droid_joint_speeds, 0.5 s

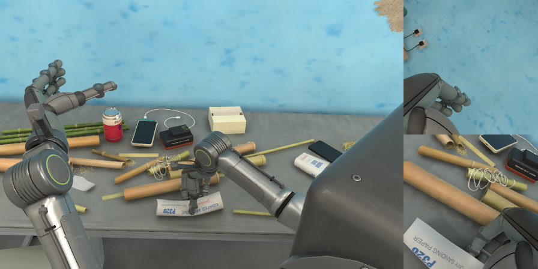R joints 19 4 85 -4 -83 37, 634 -248 821, -20 21 -96, 84 -47 -28, 25, tips 19 35 147, 25 75 148, 5 80 147, -15 77 145, -32 79 130. L joints 26 -5 109 43 -46 63, 702 3 1291, 24 -96 15, -97 -24 0, 114, tips 18 13 147, 25 -124 148, 5 -124 149, -15 -125 145, -33 -123 122. Torso joints 893. Camera 75 338 1641, 55 -61 -57, -71 -70 5

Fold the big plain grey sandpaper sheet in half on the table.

[-0.20, -0.16, 0.17, -0.39, 0.37, -0.02, 0.81, 0.000, 0.002, -0.001, 0.000, -0.003, 0.000, -0.002, -0.002, 0.000, 0.000, -0.003, 0.000, 0.000, 0.000, 0.000, 0.00, 0.00, 0.00, 0.00, 0.00, 0.00, 0.00, 0.000, 0.000, 0.000, 0.000, 0.000, 0.000, 0.000, 0.000, 0.000, 0.000, 0.000, 0.000, 0.000, 0.000, 0.000, 0.000]
